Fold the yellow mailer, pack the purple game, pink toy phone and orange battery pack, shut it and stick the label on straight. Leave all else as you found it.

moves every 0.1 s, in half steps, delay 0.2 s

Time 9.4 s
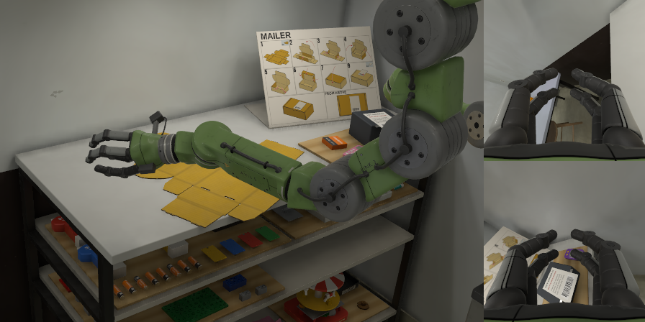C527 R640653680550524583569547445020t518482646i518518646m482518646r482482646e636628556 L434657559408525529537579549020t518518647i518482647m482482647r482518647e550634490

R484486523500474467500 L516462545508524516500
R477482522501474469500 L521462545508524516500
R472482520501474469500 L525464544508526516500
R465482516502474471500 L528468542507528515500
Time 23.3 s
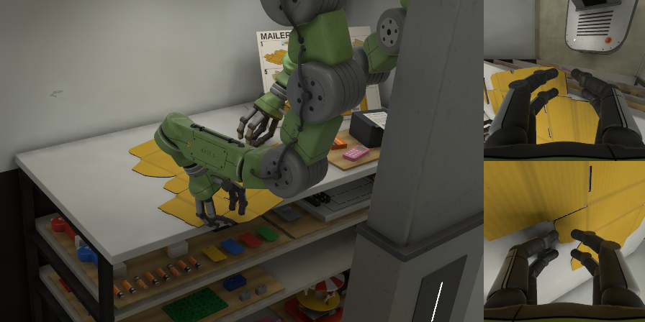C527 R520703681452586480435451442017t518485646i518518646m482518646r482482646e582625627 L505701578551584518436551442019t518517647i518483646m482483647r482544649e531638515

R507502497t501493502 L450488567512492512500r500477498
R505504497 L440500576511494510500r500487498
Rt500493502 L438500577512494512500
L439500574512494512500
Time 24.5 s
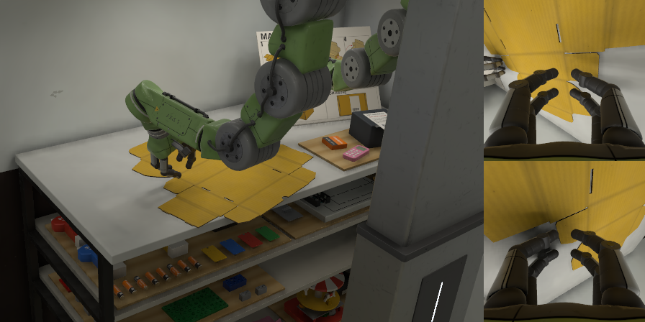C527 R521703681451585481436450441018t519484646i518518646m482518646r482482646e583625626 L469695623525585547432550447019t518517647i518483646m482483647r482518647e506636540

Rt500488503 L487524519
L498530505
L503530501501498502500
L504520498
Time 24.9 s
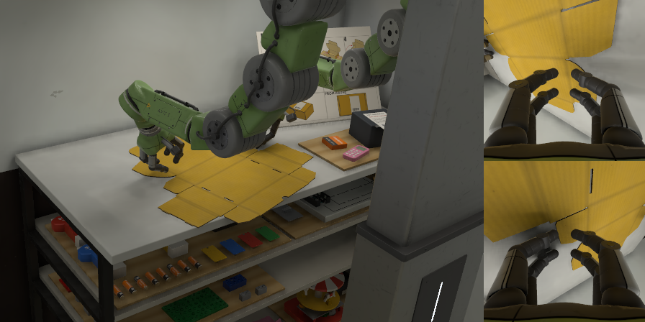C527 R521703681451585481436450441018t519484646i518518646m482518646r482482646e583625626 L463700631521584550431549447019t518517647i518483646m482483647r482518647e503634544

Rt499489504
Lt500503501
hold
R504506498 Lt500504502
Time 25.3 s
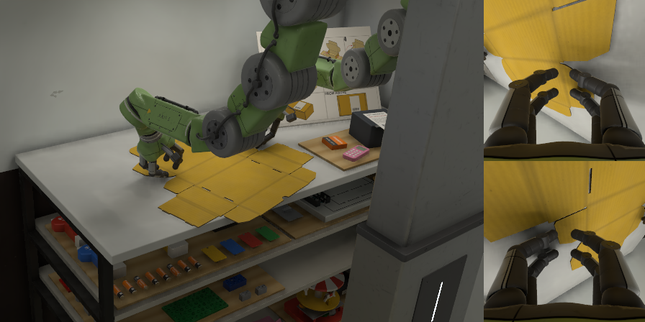C527 R521703681451585481436450441019t518483646i518518646m482518646r482482646e583625626 L463702631519584551431548447016t518515646i518483646m482483647r482518647e503634544

R504502498 L502498499
R505496497t500488503 L504492498499500498500t500505502
R510498493 L509494500494500492500
R515500489 L513496500490500487500
R513502490t500493501 L511500499491500491500t501500500
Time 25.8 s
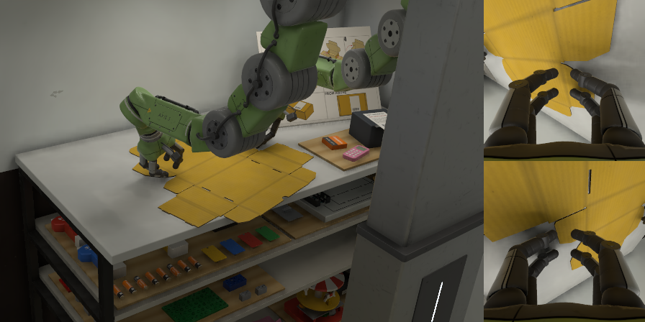C527 R521702680451585481436450442022t518480648i518518646m482518646r482482646e583626625 L464702631521584550431549446020t518518647i518483646m482483647r482518647e502634545

R509504491t501494501 L506504499t500498499
R506504493t501495501
Rt501496501
Rt501497501
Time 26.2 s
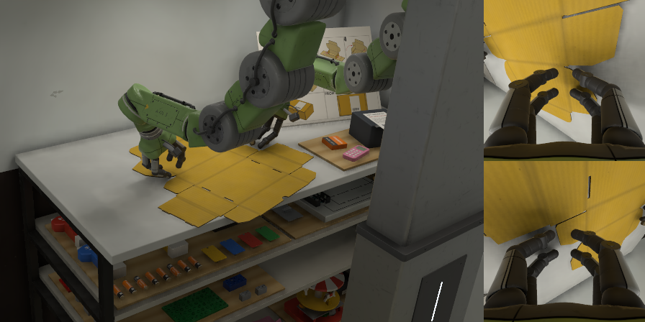C527 R523702680451585481436450441023t518479647i518518646m482518646r482482646e584628623 L466702631525585546434550444019t518518647i518483646m482483647r482518647e501633547

hold
Rt501498501
hold
Rt500499500 L501498497
hold
Rt500499500 L501498497
hold
Rt500499501
hold
R500500496t500500501 L504498500
R498500492 L509500505
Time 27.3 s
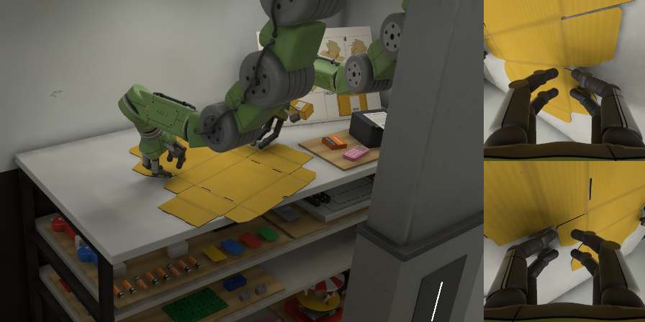C527 R523702679451585481436450441021t519481647i518518646m482518646r482482646e585628623 L466702631525585546434550444019t518518647i518483646m482483647r482518647e501633546

R498500492 L511502506
R498500492 L508500503
R501500493t500498500 L503500503
R502500495499500498500 L500500504500502500500
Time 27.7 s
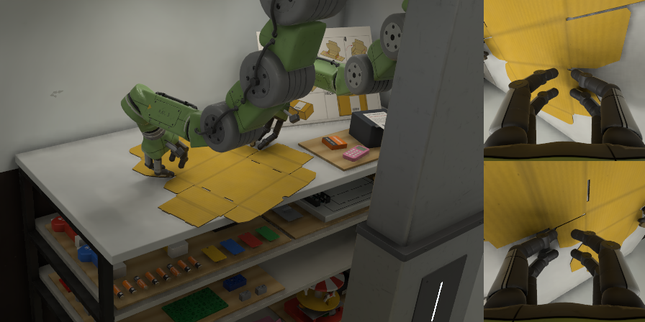C527 R522702678451585481436450441020t519482647i518518646m482518646r482482646e585628622 L467702632525585546434550444018t518517646i518483646m482483647r482518647e502633547

R503500497497500497500 L493500510500504500500
R503500497494500496500 L489500518500506500500
R503500497494502496500 L484500523500506500500
R503500497493500494500 L481500526501508502500t501502501
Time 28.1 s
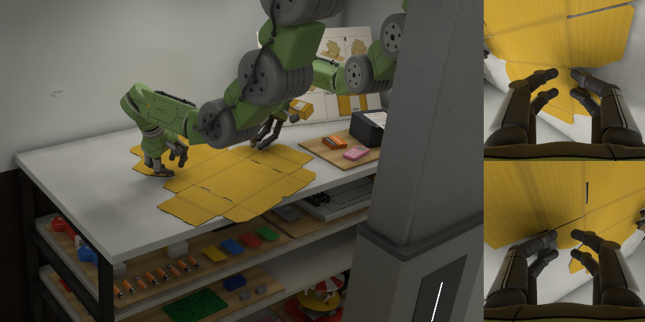C527 R523703677453586478435450443020t518482646i518518646m482518646r482482646e584627623 L465702635527585545432550446017t518516646i518483646m482483647r482518647e499631550

R504500494492500493500 L480500529501508502500
R503500492490500493500 L481500531500508500500t500504502
R503502492491500495500 L484500527500508500500
R503502492493500494500 L487500524501506502500t499505502
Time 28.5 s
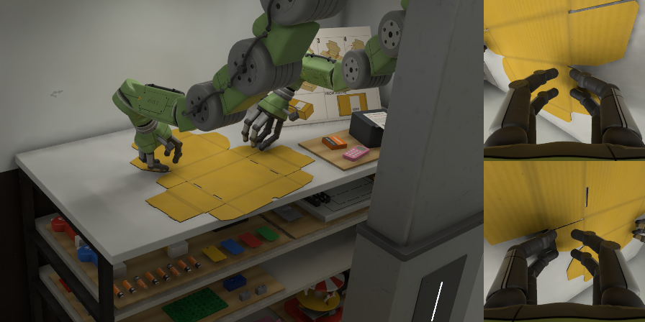C527 R524703677457586474433450446020t518482646i518518646m482518646r482482646e582625626 L462703641529585543429550450016t519515646i518483646m482483647r482518647e492624559

R503500492495500494500 L490500518501504502500t500506502
R501500493497500497500 L494500511500504500500
R501498502t500499501 L495496503t500507502
R504496514 L489492496t499507503
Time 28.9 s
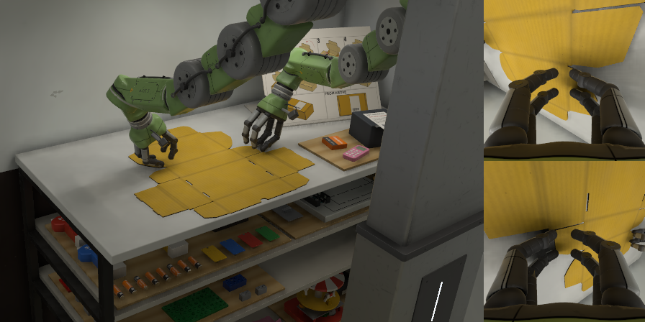C527 R524703675460586470431450448020t518482646i518518646m482518646r482482646e581623628 L459702646531585542427550453017t519515646i518483646m482483647r482518647e486616566

R507496515500500500500 L490488474497500497500
R511502504 L496482444486500489500
R511504495t500499500 L498482419483500486500t500498499
L490486412485500487500t500496498
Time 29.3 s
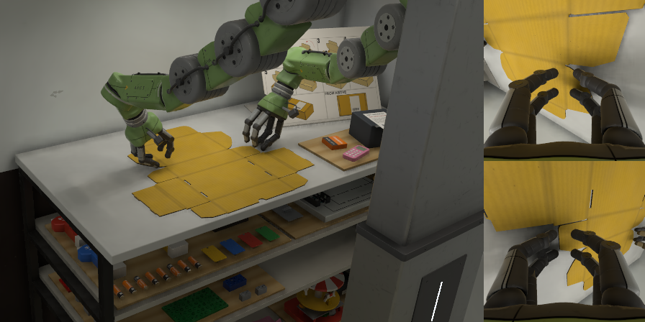C527 R525704678460586469431449448019t518483647i518518646m482518646r482482646e581621631 L457701640534586538429550450023t518521649i518483646m482483647r482518647e485618564

L486498421489500490500
Rt500497501 L485508448
Rt500497501 L489518472
Rt500496501 L498522490
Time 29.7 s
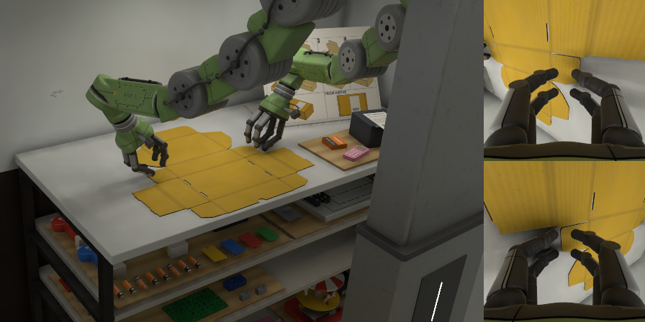C527 R526704677460586470431450448018t518484646i518518646m482518646r482482646e581621631 L454701624540586531433551446019t518518647i518483646m482483647r482518647e484621557

L503516497
hold
Rt500495502
L502500499t501501500
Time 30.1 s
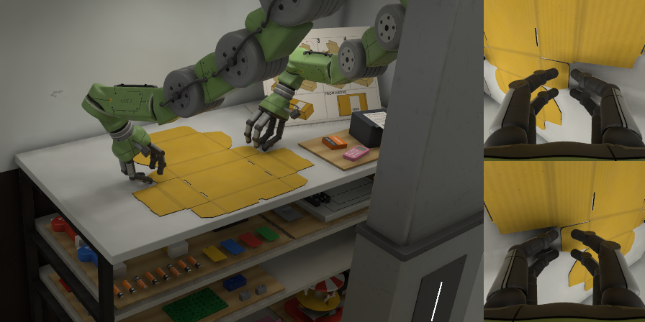C527 R526704678460586470431450448018t518484646i518518646m482518646r482483646e581621631 L454704623540586531433551446018t518516646i518483646m482483647r482517646e483620557

Rr500499501
Rt500494502
R502502495 L503500497t500502501 B501500500
R504502489r500499500 L504500489 B503498500
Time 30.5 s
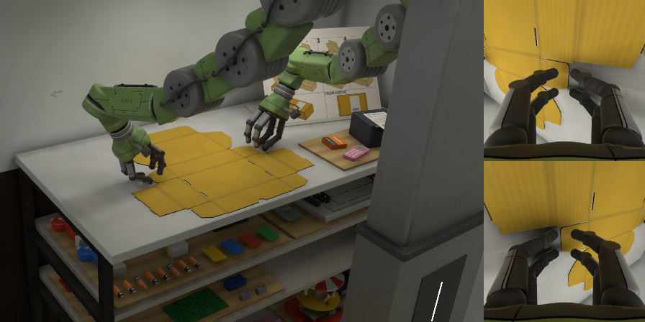C527 R526704678460586470431450448019t519483646i518518646m482518646r482482647e581621631 L454704624540586531432551446017t519516646i518483646m482483647r482517646e483620557

R503502483 L503498483 B506496500
R503502479 L504500480 B509495500
R506502480t500494502 L505500482 B509496500
R504502485 L505500487t500503501 B507497500
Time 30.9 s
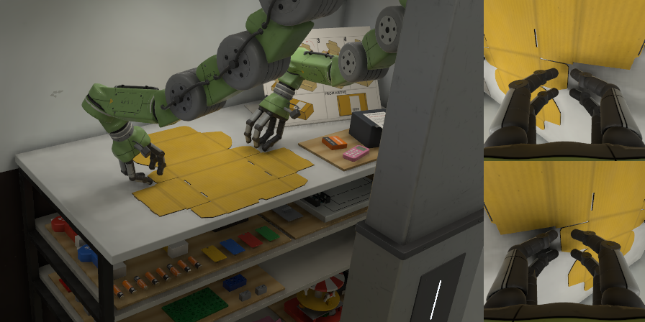C527 R526704677460587470431450448019t518483647i518518646m482518646r482482647e582624630 L454704623540586531432551446018t519516646i518483646m482483647r482517646e484622557

R502502490 L505500491
R501502493t500493502
hold
Rt500492502
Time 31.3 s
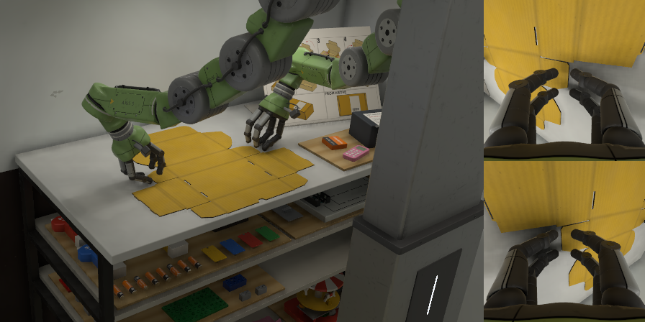C527 R526704678460586470431450448019t518483646i518518646m482518646r482482646e582626630 L454704624540586531432551446018t519516646i518483646m482483647r482517646e485624557

hold
Lt500504501
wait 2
R502498499 L511496499494500507500
R499498498502500499500 L519494502493502514500t500504502
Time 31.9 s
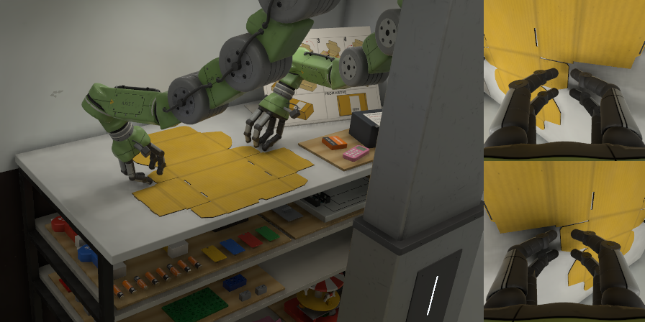C527 R525703678460586470431450448020t518482646i518518646m482518646r482482647e582626630 L454704623540586531432551446018t519517646i518483646m482483647r482517646e485624557

R494500492506498495500 L518498505496502511500
R486502484508496490500t500495501 L513502505
R484502483t500496501 L511502506t500501500
R487502486499500503500t500498501 L509502505502500495500
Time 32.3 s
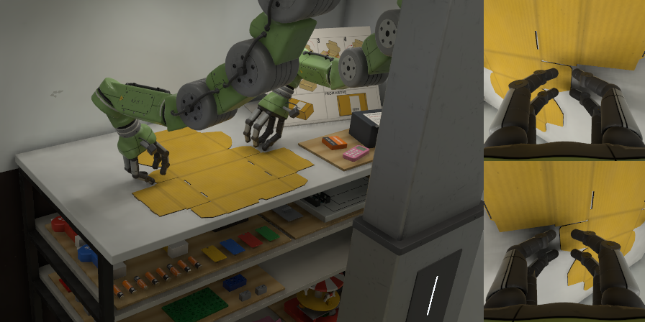C527 R525703677463588472430453446023t518479647i518518646m482518646r482482647e581626628 L457703624535590527429544445020t518519648i518483646m482483647r482517646e490626557

R494502492491500513500t500499501 L505502502511500486500t500501500
R501502497483500521500t500500501 L502500499517500479500t499500500
R502502499479500527500 L499500498520500476500
R502500499479500527500t500501500 L499498498520500476500t500499500
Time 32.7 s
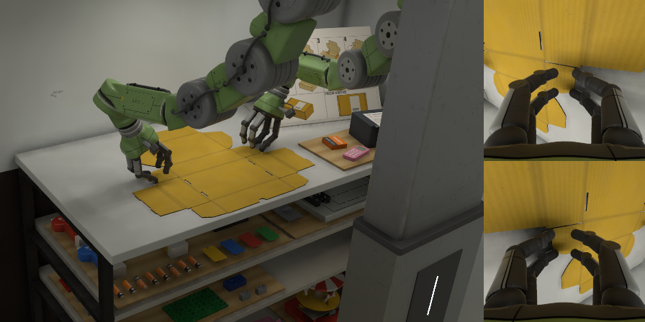C527 R523703675458585467433447448024t518478647i518518646m482518646r482482647e581625630 L458703625542585533433553448020t518519647i518483646m482483646r482517646e487625557

R501496497486502517500t500502500 L500494500516498482500
R497490495493502510500 L503488501508498490500t500498500
R496486491t500504499 L506484499t500496500
R496482491t500506499 L510480502
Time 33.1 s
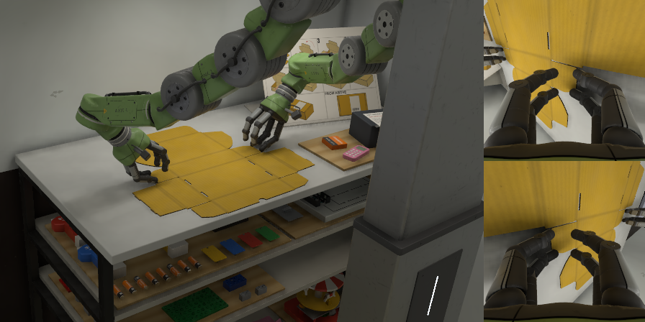C527 R523702676448575459440434454024t519478648i518518646m482518646r482482647e582621636 L457702625552575540441566454022t518521647i518483646m482483646r482517646e481622557

R495478489t500508498 L512480503t500493498
R492478488t500509498 L511478506t500491497
R487480486t499510497 L515478509t500490497
R484480485t499511497 L517480512t501490497
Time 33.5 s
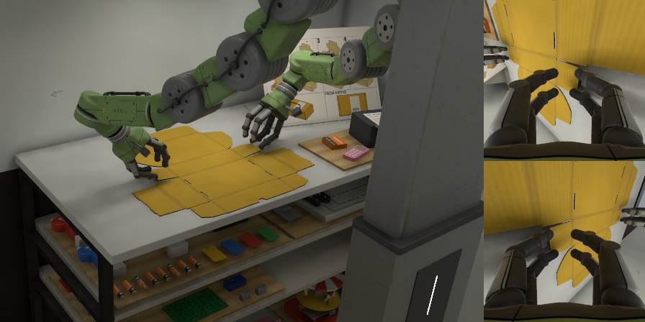C527 R523698675448575460441434454026t519476648i518518646m482518646r482482647e583624633 L458698625552575540441566454024t518523648i518483646m482483646r482517646e483623556

R481482482498500501500t500512497 L520482515502500499500t500489497
R476482480500500500500t500512497 L525484515500500500500
R472486478503502497500 L528486518497500503500t500492498
R470488474506502493500t500503500i500496499m500496499r500502500 L532488521494498507500t500499500i500504499m500504499r500498500
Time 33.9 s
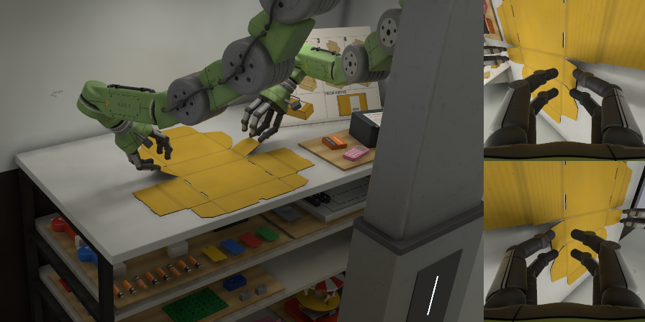C527 R520692674450577460440436453018t518484646i518518646m482518646r482484646e583625631 L460692627551576540439564454016t519515645i518483646m482483646r482515646e486624555

R470490474507500492500t500501500i500492497m500492497r500503499 L532490523493498508500t500499500i500509497m500509497r500495499
R468492473508500490500t500498501i500494498m500494498r500500501 L532492523490500511500t500502501i500506498m500506498r500499500
R467494471509502487500t500495502i500499500m500499500r500498501 L535494523489500514500t500504502i500502500m500502500r500502501
R467496471511502486500i500502501m500502501r500496502 L536496525491500513500t500506503i500498501m500498501r500504502
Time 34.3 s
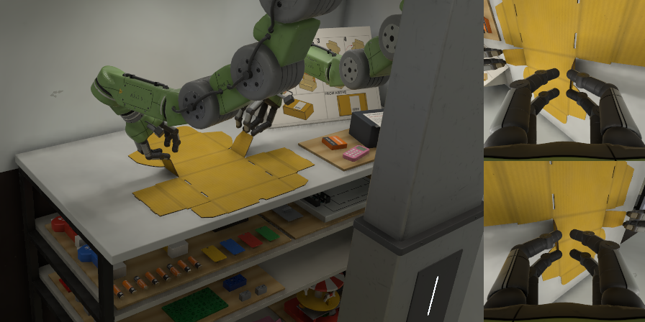C527 R515689669455582465435443449005t519491643i518512644m482512644r482490644e580627625 L466689631545583534435556449004t518509643i518489644m482489644r482509644e492625556

R464502470510500489500t500493503i500503501m500503501r500495502 L539502526492500512500i500497501m500497501r500505502
R463508468508500490500i500503501m500503501 L539510526492500510500t500506503i500497501m500497501
R467518471 L536518525i500497501m500497501r500505502
R470526474r500496501 L532526523
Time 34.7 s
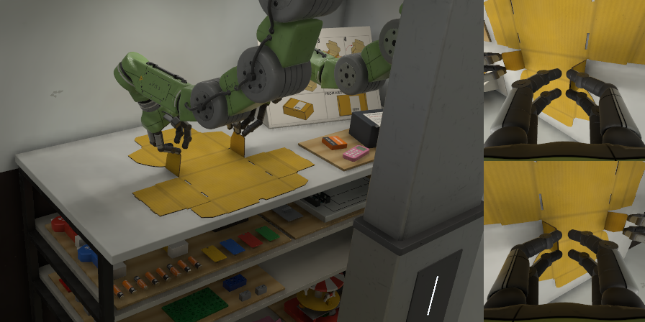C527 R508689664462588471430453446009t519489644i518514645m482514645r482488645e577628620 L472689636537588529430548446007t518510644i518487645m482487645r482511645e498626559

R475534479t500494502i500501500m500501500 L526534519t500506502
R480538481 L522538514i500499500m500499500
R484534485t500496502i500502501m500502501r500495502 L517534512t500504501i500498500m500498500r500505501
R491528489t500498501r500495502 L511528506r500505501
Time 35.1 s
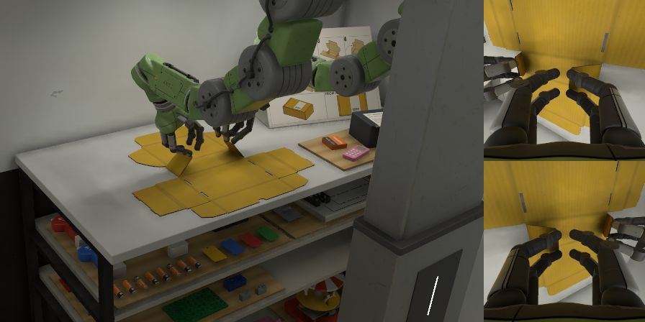C527 R501696659464589472429455446016t519484646i518516646m482516646r482486645e574628619 L479696641536589528430546446014t519515646i518485646m482485646r482514646e499626561

R497520493r500497501 L510520502
R499516494i500501500m500501500r500499500 L506516499r500504501
hold
R502498499t500498500 L502498499
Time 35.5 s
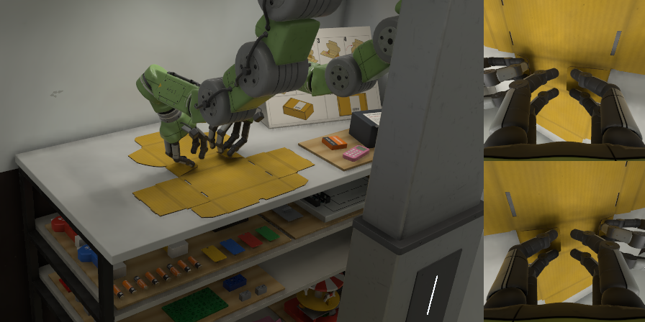C527 R500701658464589472429455446019t519483647i518518647m482518647r482482647e573628619 L480701643536589528430546446017t519517646i518483646m482483646r482518647e500627562

R506480504 L496480495
R513460509 L489460490
R523452516 L480452481r500501500
R532454521 L472454473
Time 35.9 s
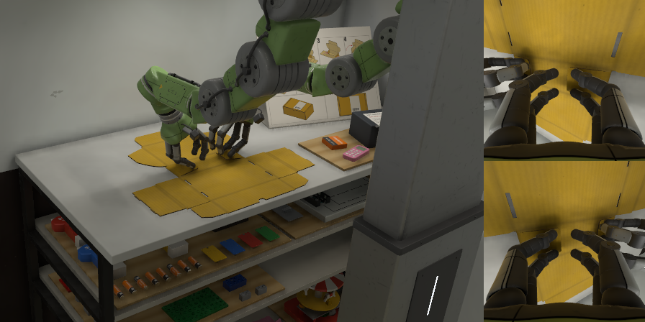C527 R501697659464589472429455446021t519481647i518518647m482518647r482482647e574628618 L479697642536589528430546446018t519517646i518483646m482483646r482519647e500627561

R538460524t500501500 L464460470r500499499
R542468529 L461468467r500498499
R555476534497498503500 L453476456503500497500r500498500
R571482535494498507500 L448484440504500494500
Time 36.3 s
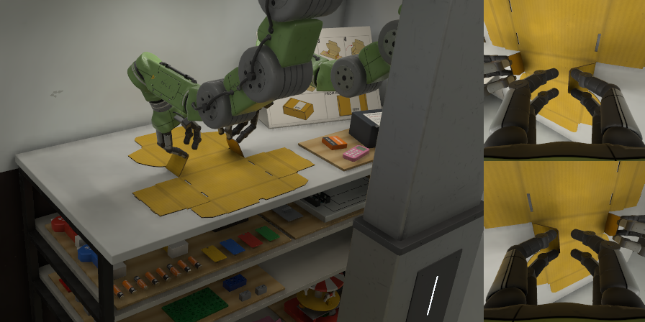C527 R509689664464589472429454446020t519482647i518518647m482518647r482482647e578628619 L472689636536589528430546446018t519517646i518483646m482483646r482518646e498626558

R588496523496500502500 L453494422501500497500
R599506514503500497500 L462506407497500503500
R603512508504500494500 L467512401496500506500
R603514508504500494500 L470514401495500504500
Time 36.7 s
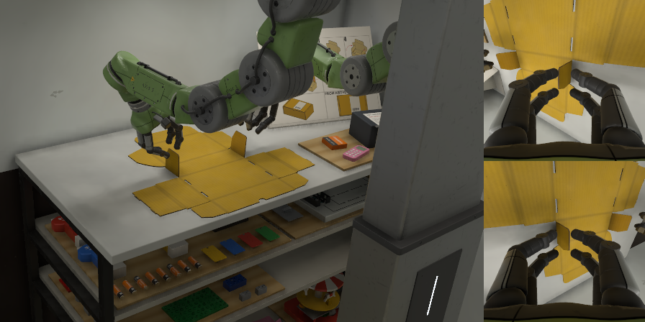C527 R527687671462588471431453446020t519482647i518518647m482518647r482482647e586630619 L461688620537588530431547446018t519517646i518483646m482483646r482517647e496628550

R599528500 L475528403495500504500
R592540495500500496500 L482540409
R573550491 L491550427
R551548492 L496550449
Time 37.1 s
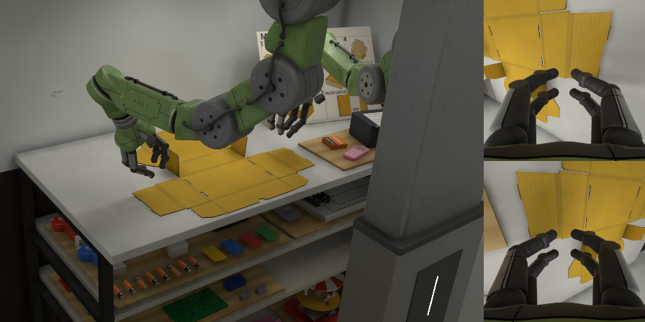C527 R546692671464589473429455445020t519482647i518518647m482518647r482482647e594633614 L456692601534590528429544445018t519517646i518483646m482483646r482517647e499631540

R528530494502498499500 L499530474
hold
R501500497
hold
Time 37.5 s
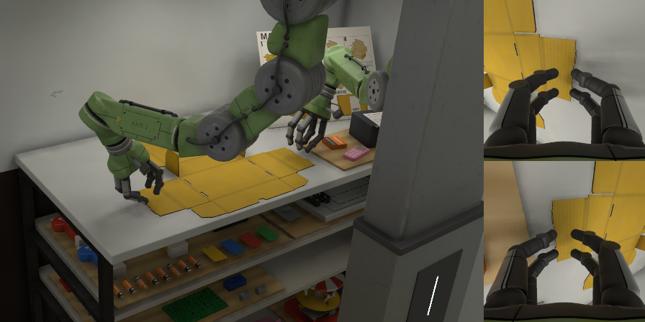C527 R555700670465590473429456445020t519482647i518518647m482518647r482482647e596635613 L455700592534590528429544445018t519517646i518483646m482483646r482517647e500633538

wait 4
R501498497
hold
hold
R504512498 L503512501500502500500
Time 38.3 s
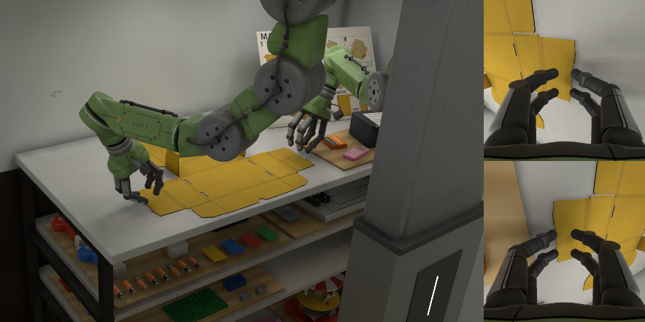C527 R555700670465590473429456445020t519482647i518518647m482518647r482482647e596635612 L455700592534590527429544445018t519517646i518483646m482483646r482517647e501633538

R503524497500502500500 L505524502
R498520496 L508520503
R495508494 L507508506
R494502492498500501500 L509502505502500499500
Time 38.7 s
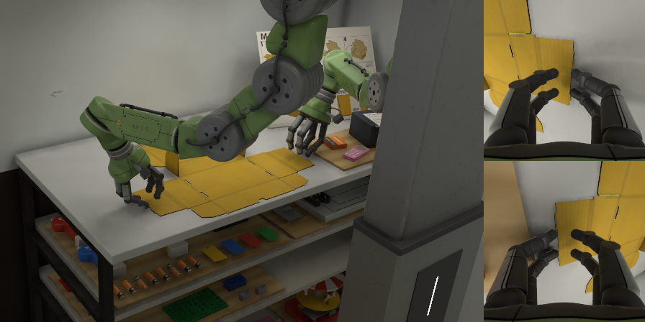C527 R555704670465590473429456445020t519482647i518518647m482518647r482482647e596635612 L456704593535590527429544445018t519517646i518483646m482483646r482517647e500633538

R491500491497500503500 L511500504505500496500
R495500494491500513500 L507500501509500487500
R501500497484500523500 L502500499516500477500t500501501
R502500499479500527500r500503500 L499500498519500474500
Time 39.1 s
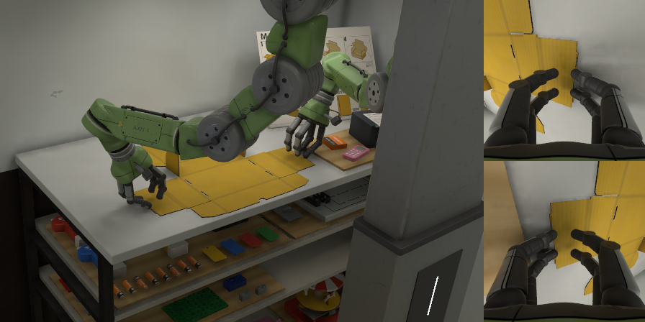C527 R554703669462587471431452447021t519481647i518518647m482518647r482479647e596635613 L457703594538587530431549447018t519517646i518483646m482483646r482519647e499633539

R502498499479500525500r500504500 L501500497519500474500r500496499
R501494497486500517500 L501496497514500483500
R500490496493500510500t500503499r500506499 L504490498507500490500r500494499
R497484493r500508498 L507484501t500499499
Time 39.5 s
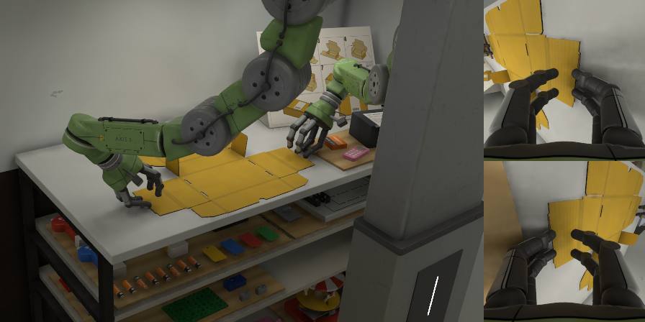C527 R554702669448575460440434454022t518480647i518518647m482518647r482478648e598632621 L456702593552575540440566454020t518519647i518483646m482483646r482521647e491631539

R495480489t500504499 L512480501504500498500t500498499r500492498
R492478488497498503500r500509498 L515478504r500491498
R490480487495498504500r500510497e497502499 L517478508504502494500t500497499r500489497
R485480487495498504500r500512497e498504496 L518480511r500488497
